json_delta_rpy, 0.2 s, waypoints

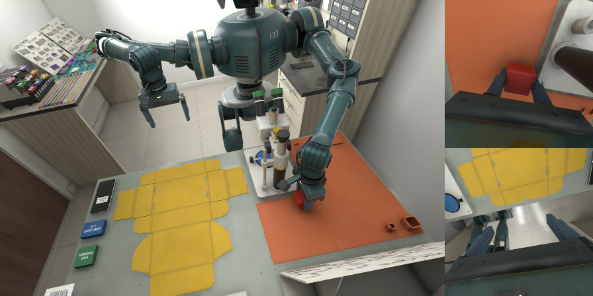R 320 -358 246, 0 0 -100, 0 -100 0, 110. L 589 19 35, 0 0 -100, -100 0 0, 50. Base. Camera 897 -208 667, -69 0 -73, 15 98 -14

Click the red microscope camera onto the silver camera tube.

{"right": {"position": {"x": -0.1, "y": 0.0, "z": 0.1}}, "left": {"position": {"x": -4.6, "y": 3.4, "z": 35.6}, "rotation": {"roll": -0.3, "pitch": -0.2, "yaw": -0.2}, "grip": 0.36}}
